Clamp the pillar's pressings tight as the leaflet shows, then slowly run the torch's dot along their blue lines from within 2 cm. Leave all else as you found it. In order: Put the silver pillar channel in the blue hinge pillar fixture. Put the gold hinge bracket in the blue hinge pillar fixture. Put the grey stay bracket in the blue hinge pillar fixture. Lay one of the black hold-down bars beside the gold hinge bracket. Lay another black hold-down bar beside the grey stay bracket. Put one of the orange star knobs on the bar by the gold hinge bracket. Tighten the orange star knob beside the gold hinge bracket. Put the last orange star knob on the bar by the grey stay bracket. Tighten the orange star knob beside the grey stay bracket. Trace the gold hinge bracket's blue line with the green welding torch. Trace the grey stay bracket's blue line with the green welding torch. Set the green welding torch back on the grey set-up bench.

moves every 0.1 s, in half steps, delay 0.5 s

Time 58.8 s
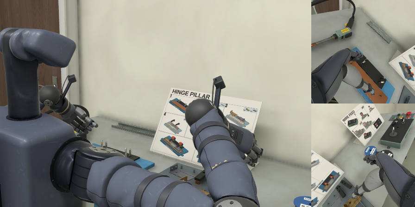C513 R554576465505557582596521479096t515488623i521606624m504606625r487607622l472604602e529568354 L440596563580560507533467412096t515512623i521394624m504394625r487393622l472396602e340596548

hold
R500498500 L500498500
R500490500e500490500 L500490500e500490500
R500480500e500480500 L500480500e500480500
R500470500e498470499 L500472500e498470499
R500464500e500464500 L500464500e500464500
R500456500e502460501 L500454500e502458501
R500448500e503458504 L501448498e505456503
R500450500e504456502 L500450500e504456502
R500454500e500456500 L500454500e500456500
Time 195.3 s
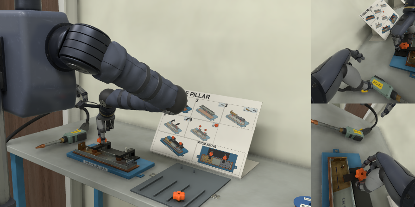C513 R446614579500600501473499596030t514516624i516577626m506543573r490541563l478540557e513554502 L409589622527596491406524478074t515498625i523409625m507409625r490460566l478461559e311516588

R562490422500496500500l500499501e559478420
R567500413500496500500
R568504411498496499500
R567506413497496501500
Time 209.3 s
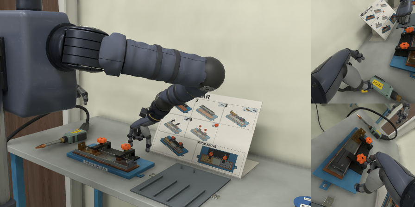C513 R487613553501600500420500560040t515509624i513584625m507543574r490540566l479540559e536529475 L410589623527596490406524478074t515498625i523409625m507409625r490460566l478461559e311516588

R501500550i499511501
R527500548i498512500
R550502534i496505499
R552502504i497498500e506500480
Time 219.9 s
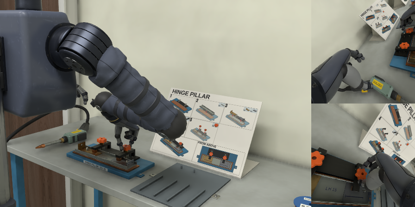C513 R473614559500600500576500566018t510524623i517569625m507545562r490543556l478541551e512568486 L409589623527596490406524478074t515498625i523409625m507409625r490460566l478461559e311516588

R496500498499524502500
R496500498499530502500t518530489i503472490e477512518
R497500496500528500500
R496500498500520500500
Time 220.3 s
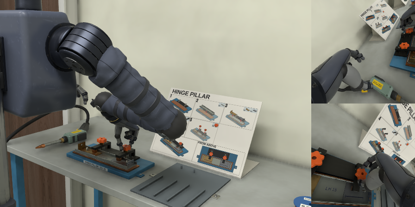C513 R473614559500600500576499565018t511524624i517569625m507545562r490543556l478541551e511569486 L409589623527596490406524478074t515498625i523409625m507409625r490460566l478461559e311516588

Ri500471488
hold
hold
Ri504472490
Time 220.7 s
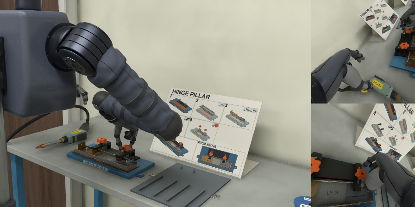C513 R473614559500600501586500551018t512524624i520569626m507545562r490543556l478541551e508571488 L409589623527596490406524478074t515498625i523409625m507409625r490460566l478461559e311516588

Lt500501500i500498501m500498501r500500501
Lt500506500i499493501m499495501r500502511l501502505
Lt500511499i498490500m498490500r498488541l501500526
Lt500512498i498492499m498488499r496459553l497476546
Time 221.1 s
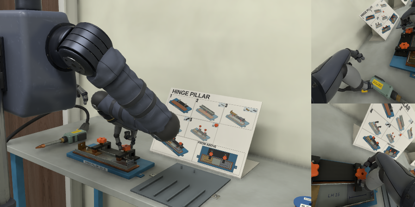C513 R473614559500600500588500548018t514524624i514569625m507545562r490543556l478541551e507571488 L409589623527596490406524478074t515498625i523409625m507409625r490460566l478461559e311516588

Li499493498m498490499r497434540l493440538
Lm499494500r499452516l490438516
Lr502477501l496461496
Lt500501500r501489498l500486494
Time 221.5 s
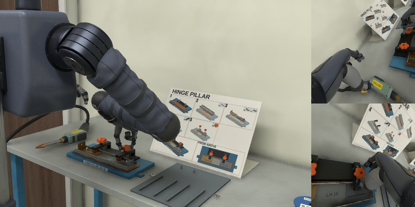C513 R473614558500600500588500548018t516524624i515569625m507545562r490543556l478541551e507571488 L409589622527596491406524478087t515504625i522401626m506404626r490462583l479464568e311516588

Ll502495497
hold
hold
hold
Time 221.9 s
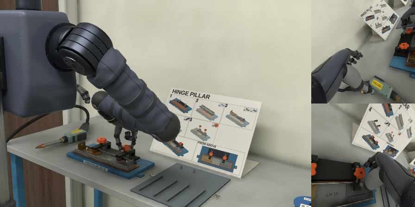C513 R474614558500600500588500548018t516524624i515569625m507545562r490543556l478541551e507571488 L409589622527596491406524478096t515512623i521394624m504393625r487401623l470400605e311516588

R490498511502500501500t508516496i502484496
R490498515502498501500t501502500i500498500
R490498515t501499500i500501500
Rt502498500i500502500
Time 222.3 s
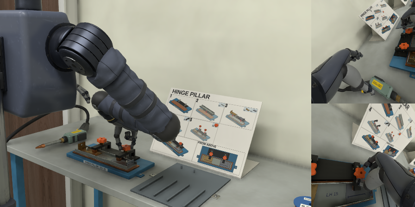C513 R474614558500600500588500548018t516524624i515569625m507545562r490543556l478541551e507571488 L409589622527596491406524478096t515512623i521394624m504393625r488393622l472396602e311516588

R494498508t502497500i500502500
R497494501t500493500i500506500m500499502r500499502l500499501
R501478498t500486500i501515500m500498507r500498504l500499503
R499462497502498501500t499482500i501518500m500498507r500497505
R486454497512494506500m500499507r500499506l501499505
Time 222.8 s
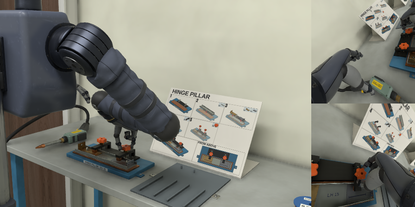C513 R473614560500600501588499548021t515522624i514572625m507545562r490543556l478541551e506571490 L409589622527596491406524478096t515512623i521394624m504393625r488393622l472396602e311516588

R471456499522488514500m499500505r500500504
R461466498531482518500t500498500i500501500r500501503l500500503e520500465
R455476495535478520500m500501502r500500502l500500502e520502456
R453482496536478521500r500500502l500500502e517506448
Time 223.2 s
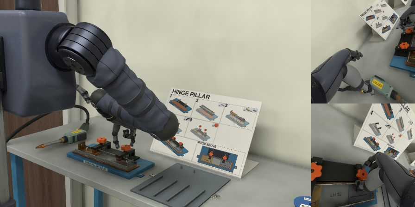C513 R472611560500600501588499548036t516512624i515583626m507543567r490541559l478540553e507570491 L409589622527596491406524478096t515512623i521394624m504393625r488393622l472396602e311516588

R454484497538480522500m500500501e515508445
R453484499538478522500r500499501
R453484499538478522500
R453484499538478522500
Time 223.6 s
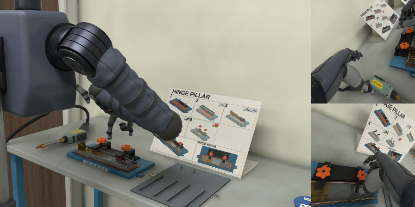C513 R465602561489598519582499557051t515502624i515592625m506543573r490541564l478540557e510571484 L409589623527596490406524478096t515512623i521394624m504393625r488393622l472396602e311516588

R453486499538478522500
R453486499538478522500e498510452
R455488500538480522500e491512455
R454488501538480522500e483518455
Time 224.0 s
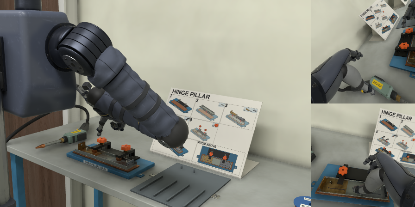C513 R454598561469586541572493569051t515502624i515592626m506543574r490540566l478540559e513572472 L409589622527596490406524478096t515512623i521394624m504393625r488393622l472396602e311516588

R454488501538478522500
R456490502536478521500
R461498502533482519500
R473514500520488513500
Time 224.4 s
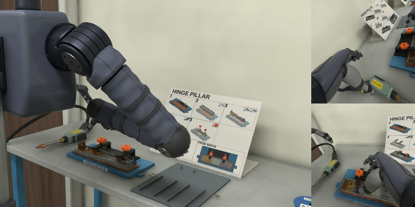C513 R443594562449565556562483576051t515502624i515592626m506543574r490540566l478540559e512575462 L409589622527596490406524478096t515512623i521394624m504393625r488393622l472396602e311516588

R487528498e464522475
R498520499e481510488
Re493504496
R502500501
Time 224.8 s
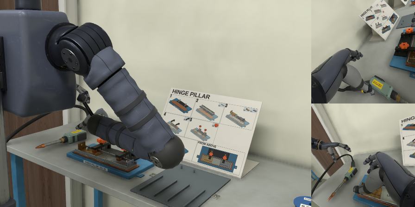C513 R433590562431540561553470579051t515502624i515592626m506543574r490540566l478540559e503582452 L409589622527596491406524478096t515512623i521394624m504393625r488393622l472396602e311516588

hold
hold
hold
hold
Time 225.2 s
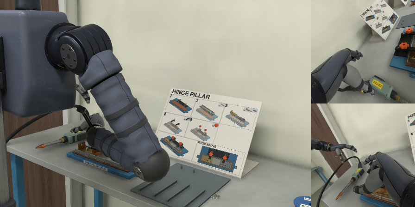C513 R430594562428534561552468579051t515502624i515592626m506543574r490540566l478540559e498585449 L409589622527596490406524478096t515512623i521394624m504393625r488393622l472396602e311516588

hold
R500500500
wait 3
L503500499502502501500
L508498497505506503500
L515498497508512502500
L520498497512516504500
L521498498515518506500
Re499500502 L526498498517518506500e514518512
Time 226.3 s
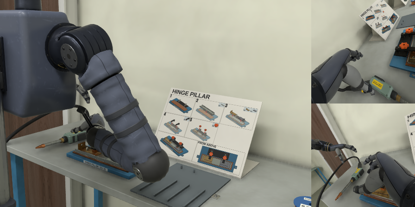C513 R430594562428534561552468579051t515502624i515592626m506543574r490540566l478540559e498585449 L409589622527596491405524478096t515512623i521394624m504393625r488393622l472396602e311516588

L528498498519520507500e517528511
L529500501523520507500e515530510
L529496510526518506500e517528511
L526496515526514506500e516532508
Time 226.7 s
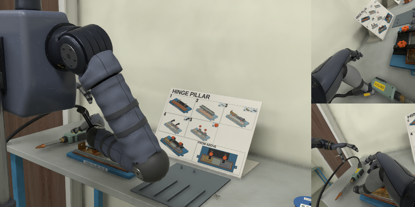C513 R430594562428534561552468579051t515502624i515592626m506543574r490540566l478540559e498585449 L413589622523597496403523491096t515512623i521394624m504393625r488393622l472396602e314518590

L523494521529510506500e513536505
L516494526529506506500e510542498
L510492534529502506500e509542496
L500492540529498506500e506540492
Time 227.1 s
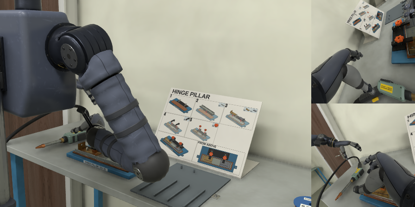C513 R430594562428534561552468579051t515502624i515592626m506543574r490540566l478540559e498585449 L419589623518598510402517508096t515512623i521394624m504393625r488393622l472396602e317524593

L493488544527494505500e503536490
L486488545524488506500e500536487
L481488546524486506500e499536484
L475490544521486504500e497532483
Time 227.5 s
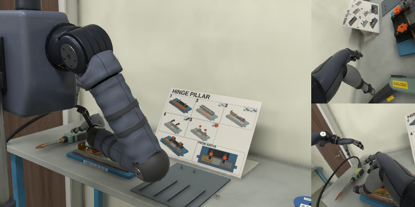C513 R430594562428534561552468579051t515502624i515592626m506543574r490540566l478540559e498585449 L423587630515595529402510516096t515512623i521394624m504393625r488393622l472396602e320533593

L474490538516486504500e496522487
L476492530513488505500e497520487
L480492521512490504500e497516489
L486496513e497510492
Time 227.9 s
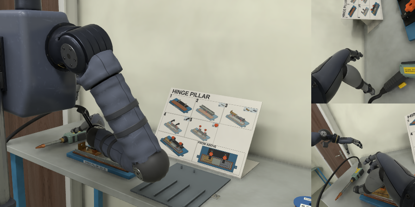C513 R430594562428534561552468579051t515502624i515592626m506543574r490540566l478540559e498585449 L420585641508588547401504510096t515512623i521394624m504393625r488393622l472396602e320541590

L495498506504498502500e499504497
L499500502502498501500
hold
hold
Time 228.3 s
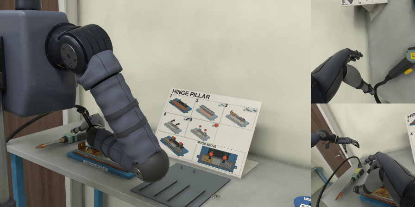C513 R430594562428534561552468579051t515502624i515592626m506543574r490540566l478540559e498585449 L414583648501583556400501501096t515512623i521394624m504393625r488393622l472396602e319545587

hold
hold
L501498498
hold
